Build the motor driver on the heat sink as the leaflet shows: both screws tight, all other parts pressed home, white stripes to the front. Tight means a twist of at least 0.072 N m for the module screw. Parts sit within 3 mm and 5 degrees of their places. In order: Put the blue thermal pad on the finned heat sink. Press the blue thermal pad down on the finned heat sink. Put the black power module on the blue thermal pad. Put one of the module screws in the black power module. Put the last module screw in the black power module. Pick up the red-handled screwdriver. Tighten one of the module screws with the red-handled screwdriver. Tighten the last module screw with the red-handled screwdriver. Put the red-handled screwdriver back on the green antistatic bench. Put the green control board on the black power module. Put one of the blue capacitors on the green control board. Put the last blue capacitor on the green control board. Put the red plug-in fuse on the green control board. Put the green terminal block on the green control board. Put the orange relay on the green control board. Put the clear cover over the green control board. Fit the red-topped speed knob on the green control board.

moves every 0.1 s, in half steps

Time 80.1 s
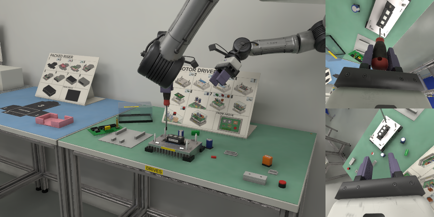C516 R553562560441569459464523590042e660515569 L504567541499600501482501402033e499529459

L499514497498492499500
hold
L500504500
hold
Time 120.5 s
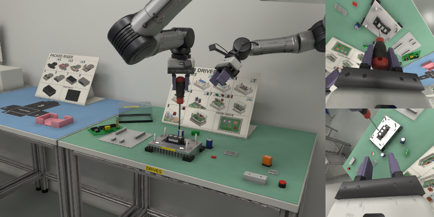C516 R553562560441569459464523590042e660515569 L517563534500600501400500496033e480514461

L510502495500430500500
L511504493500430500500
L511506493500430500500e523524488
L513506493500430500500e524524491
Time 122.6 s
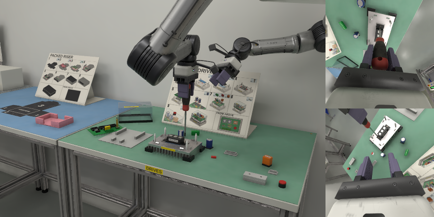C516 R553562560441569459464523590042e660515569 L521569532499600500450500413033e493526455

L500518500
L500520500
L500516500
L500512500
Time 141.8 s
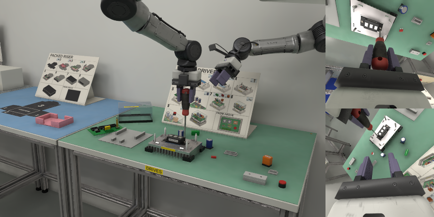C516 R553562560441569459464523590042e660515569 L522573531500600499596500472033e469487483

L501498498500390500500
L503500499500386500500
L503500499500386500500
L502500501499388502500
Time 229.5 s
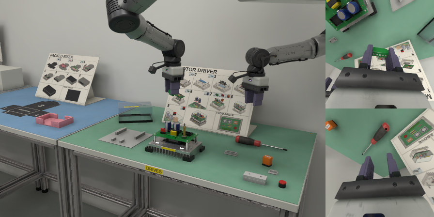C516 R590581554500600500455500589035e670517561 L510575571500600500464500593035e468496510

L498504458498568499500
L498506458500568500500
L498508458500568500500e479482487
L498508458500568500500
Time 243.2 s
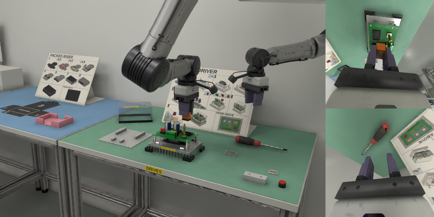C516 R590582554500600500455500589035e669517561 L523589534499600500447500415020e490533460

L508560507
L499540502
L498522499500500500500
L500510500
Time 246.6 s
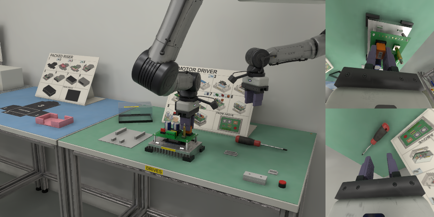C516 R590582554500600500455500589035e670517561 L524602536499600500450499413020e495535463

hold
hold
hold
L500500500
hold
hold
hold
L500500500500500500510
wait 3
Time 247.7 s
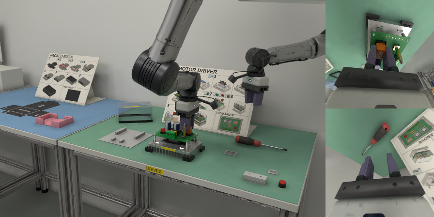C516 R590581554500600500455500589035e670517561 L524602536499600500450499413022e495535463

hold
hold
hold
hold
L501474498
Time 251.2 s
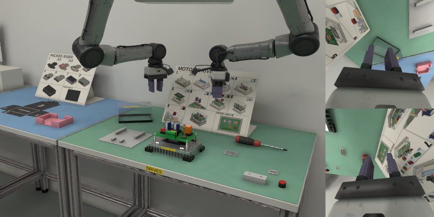C516 R557581586500600500510500600035e628517549 L491582613500600500411500453030e425532565

B521567438
B518566440
B513564441
B509561444
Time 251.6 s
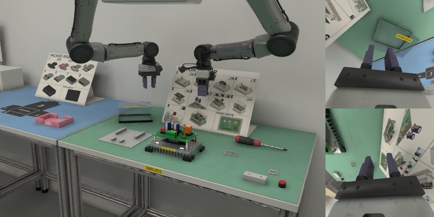C516 R542581591500600500528500596035e605517542 L483582631500600500404500471030e409532595

B507558447
B504554450
B501549454
B500544458
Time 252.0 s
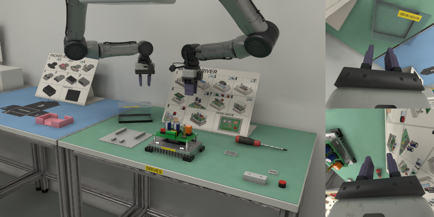C516 R530581593500600500542500591035e585517535 L477582642500600500401500486030e399532618

B499539463
B498533468
B497527473
B497522478
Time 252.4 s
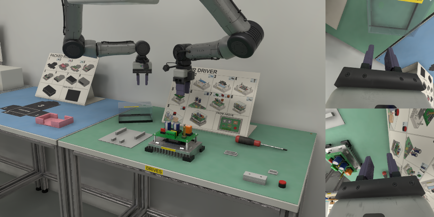C516 R522581594500600500551500586035e570517530 L474582648500600500400500496030e394532632

B498516483
B498510489
B499505495
hold
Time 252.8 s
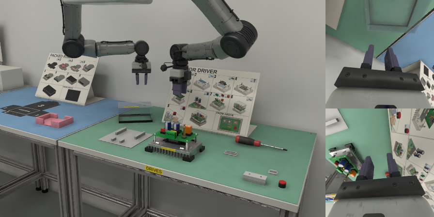C516 R519582594500600500554500584035e565517529 L473582649500600500400500500030e393532637

hold
hold
hold
hold
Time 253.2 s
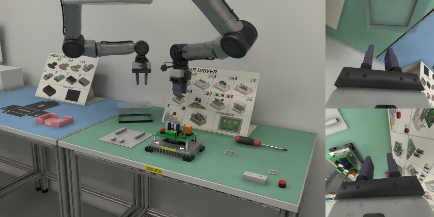C516 R519582594500600500554500584035e565517529 L473582649500600500400500500030e393532637

R485502522500514500465 L477504487500498500470
R468506549500530500500 L453510471500494500500
R449514576500544500500 L429518459500492500500
R440520592500556500500 L423524451500492500500
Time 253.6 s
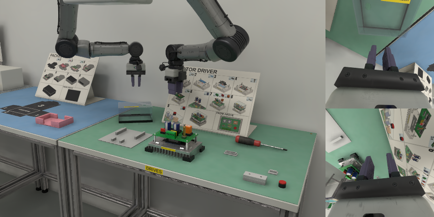C516 R513583604500600500570500571029e558522537 L464584644500600500400500496015e383532633

R436528600500560500500 L416534447500492500500
R436538598501558498500 L416542447500490500500
R440546592501556498500 L427544452500492500500e437482468
R445552583501552498500e417506579 L439546460500494500500e451484475
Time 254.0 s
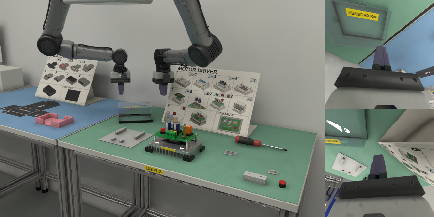C516 R499591625500600499594501534000e537530554 L447593632500600500401500489000e368529624

R462550564503538499500e443492568 L454542471500494500500e467488477
R479544542503524499500e465486552 L469536480
R490534518502512501500e483492528 L485526489
R498520508 L495516496
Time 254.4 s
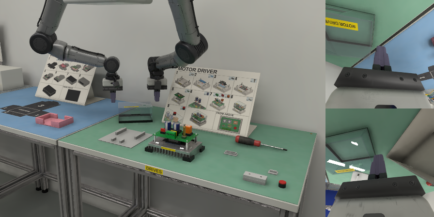C516 R493601635500600500599500514000e528528566 L439601628500600500401500487000e363527621

R502510501 L503508499
L500504500
R501502498 L500502500
hold
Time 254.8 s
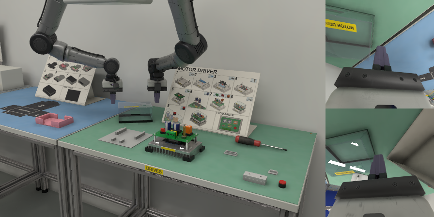C516 R493602635500600500599500514000e528528566 L439602628500600500401500487000e363527620

hold
hold
R497522501498498499500 L503520499502498501500
R494544500 L506542495501496503500
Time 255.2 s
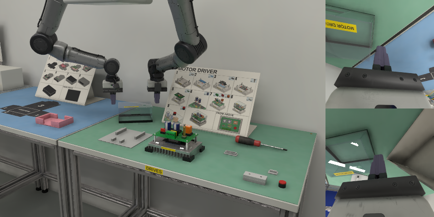C516 R493604635500600500599500514000e526528567 L440604628500600500401500486000e364528620

R492556500501498498500 L506554495
R494554500 L506554500
R490536499 L510538503
R486516498 L514518502
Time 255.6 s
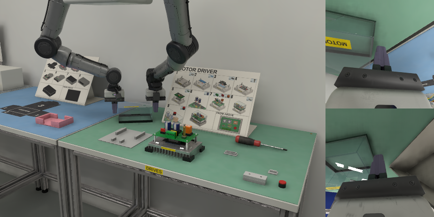C516 R491615635501600500599499515000e519528569 L441615627499600500401499485000e369532617

R486506498e495496509 L516506503
R486502498e501492511 L514500502
R486500498e498496506 L514500502
R484500497499500502500e495502503
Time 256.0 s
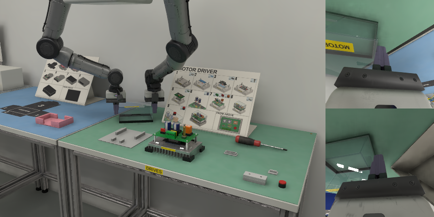C516 R490615635501600500599499515000e519527571 L443615627499600500401499485000e371532617

hold
hold
hold
R487478496 L515476500
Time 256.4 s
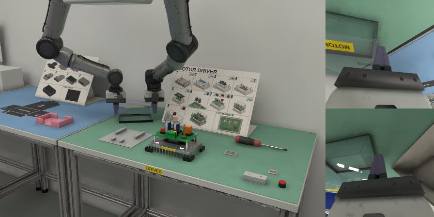C516 R490615634501600500599499514000e519528571 L443615627499600500401499485000e371532617

R488454490 L516454496
R496440474500504500500 L524440484501504498500e496496507
R504440453500508500500 L533438468501508498500e503500503
R512448433500510500500 L542446452498510499500
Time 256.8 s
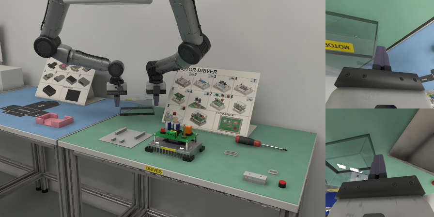C516 R493603627501600500599499510000e531528564 L446603622499600501401499489000e368531618

R518458422499512502500 L546458445498512499500
R517466417501514503500 L547464443498514499500
R517468417502514501500 L547464441500514500500
R517468417500512500500 L548466439498514499500
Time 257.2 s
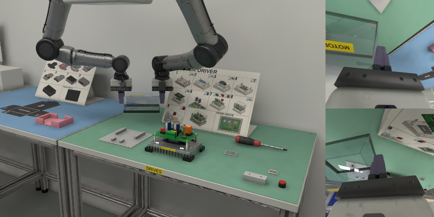C516 R501596610501600500600499500000e544528547 L453596610499600501400499500000e372534613

R518472415499514502500 L548470439498514499500
R517472417501514503500 L550472440498514499500e544520480
R518472415500514500500 L551470436498514499500e548520479
R517472417500514500500 L551470436498514499500e549520475
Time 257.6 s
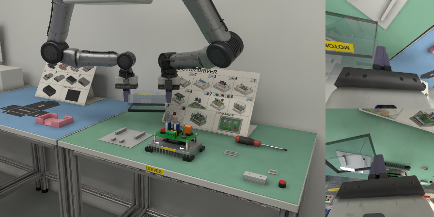C516 R508590592501600499599499489000e554526530 L461591597499600501401499510000e379537608

R515474417502514501500 L551472436498514499500
R518474415502514501500 L551472436498516499500
R517472417502514501500 L552472434498516499500
R517472419502514501500 L552472434498514499500
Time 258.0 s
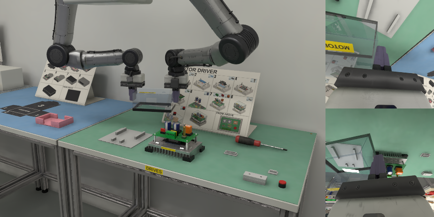C516 R515585573501600499598499478000e561520512 L469586583499600501402499522000e388541602

R515474419501514503500 L552470434498514499500
R515474419499514502500 L554470435498514499500e566512470
R517472417500514500500 L554472433498514499500
R517474419502514501500 L554474433500516500500
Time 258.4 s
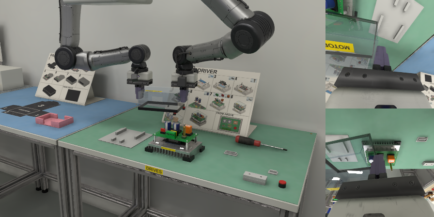C516 R522580555501600499595499468000e567509494 L477581570500600501405500532000e399543596

R515480417502514501500 L553476429499516502500
R515488417500516500500 L555486429497514501500
R517496419502516501500 L555496429498514499500
R514506421501514503500 L555504429498516499500e567494466
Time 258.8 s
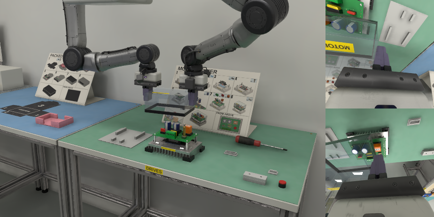C516 R529579536501600500590499457000e570495478 L486580556499600501410499543000e410543588

R513516424501512503500 L552512432498514499500
R505528449502510501500 L543526450500510500500
R496540474500506500500 L526536468500506500500
R487546496 L517542486
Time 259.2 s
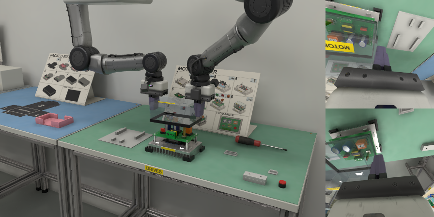C516 R533586525501600500587499451000e569488472 L492587548499600500413499549000e419542583

R484548505 L513546493
R485546508e490538518 L513544493
R485544508 L511540493
R486532510 L513528493
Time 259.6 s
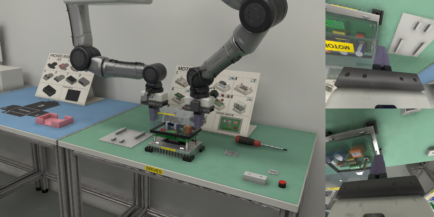C516 R533596525501600499587499451000e567495475 L492598548499600500413499549000e419542583

R485518508 L511516493
R485508508 L513504493
R485502508 L513498493
hold
R485498508
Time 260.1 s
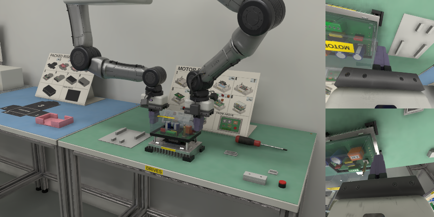C516 R533599525501600499587499451000e567497475 L492600548499600500413499549000e419542583

L513494493
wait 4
R484510510e481518494 L511504493
R484520510504498501500e465526483 L511514493503498499500
R483522507e469526486 L511518493
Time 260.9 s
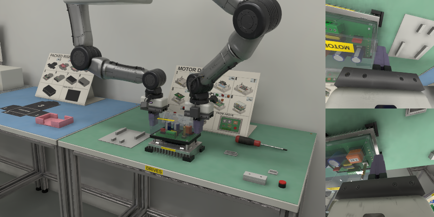C516 R533602525501600500588499452000e563499473 L492603548499600501412499548000e420542583

R486520506e478524495 L511516491
R487516509e485520502 L513512493
R485512508e487516502 L513508493
R485506508 L513504493
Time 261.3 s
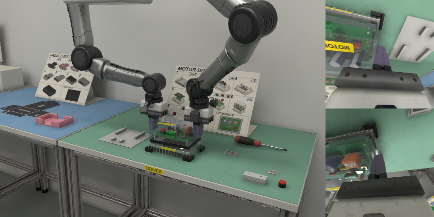C516 R533605525501600501588499452000e560502473 L492606548499600501412499548000e421541582

R485502508
R485500508 L513496493
hold
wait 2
R485502508 L513498493
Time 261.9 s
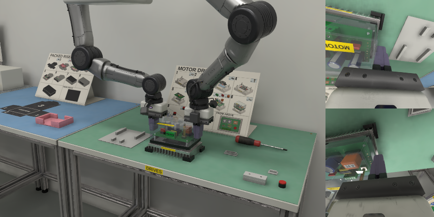C516 R533606524501600501588499452000e560502473 L492607548500600501413499548000e421541582

R485508508 L512504495
R485508508 L512504495
R484506510 L510506495
R482504509
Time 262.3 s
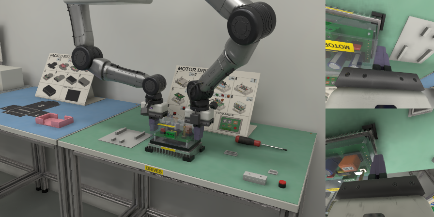C516 R534607524501600500588499452000e560503473 L492607547500600501413500548000e421541582

hold
R482494509 L508500494
R482490509 L508494496
R482488509 L508492494e512498502
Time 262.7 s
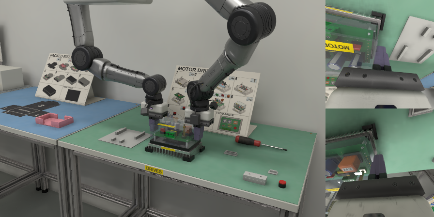C516 R534607524501600500587499452000e560503473 L492608548500600501413499548000e421542582

R484488510 L510490495
hold
R487492509
hold
hold
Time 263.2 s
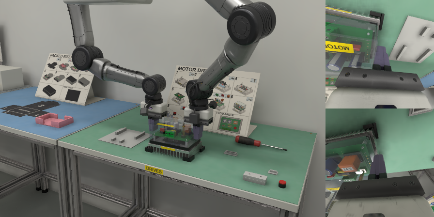C516 R533606525501600500587499452000e560503473 L492608548499600501413499549000e421542583

R494494505501500503500 L508490496
R502494501 L502492501
R517496493500500500500 L491496508498500499500
R527500487 L477502514
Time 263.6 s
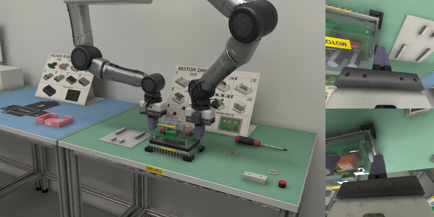C516 R536606523501600500587499451000e560501472 L490607549500600501413500549000e420542584

R522502490 L480504511499500502500
hold
hold
R500500500
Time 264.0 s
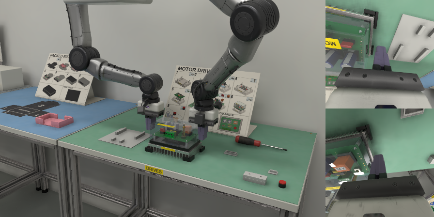C516 R537606522501600500587500451000e561500472 L489607550499600500413499549000e418542585

R501496498500500500535 L499496502
R510478495 L490476505
R518452491 L482452509
R515424492 L485424508
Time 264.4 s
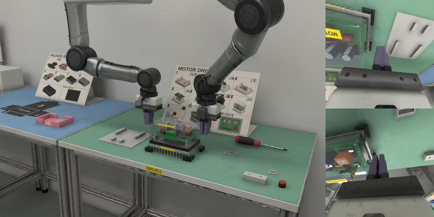C516 R540599521501600500587499451008e564495470 L486600551500600500413499549000e414542586

R508406494 L492406504e485502508
R503414497 L497414501e496500505
R500438500 L499438502e502500501
R497468501 L498468499
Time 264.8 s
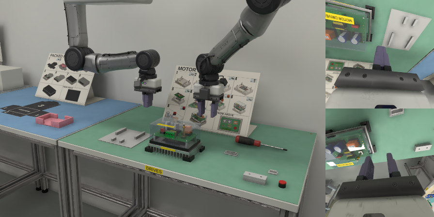C516 R540582521501600500587499451035e569482467 L486583551500600500413500549000e412543587

hold
hold
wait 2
B500500499
B500499491
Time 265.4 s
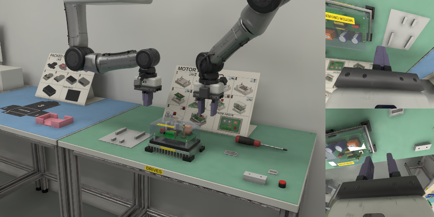C516 R540582521501600500587500451035e569481467 L486583551499600500413499549000e413543587

B500499476
B500499459
B501498445
B501498437
